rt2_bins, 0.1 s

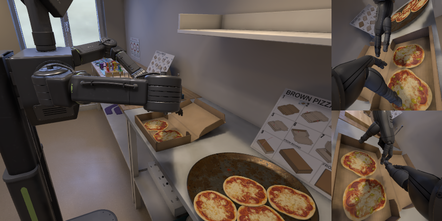R 505 -62 953, 0 0 -100, 70 71 0, 28, tips 55 81 66, 22 118 85, 4 124 91, -15 111 91, -34 89 83. L 493 66 952, 0 0 -100, -71 71 0, 81, tips 13 11 103, 20 -89 104, 5 -90 105, -8 -34 55, -18 -32 50. Base. Camera 130 -833 1380, 38 83 -40, 91 -42 0

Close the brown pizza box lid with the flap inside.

0 128 128 128 128 128 128 176 127 129 127 128 129 127 128 128 128 127 129 126 130 126 129 128 128 128 128 128 128 0 128 128 128 128 128 128 128 128 128 128 128 128 128 128 128 128 128 128
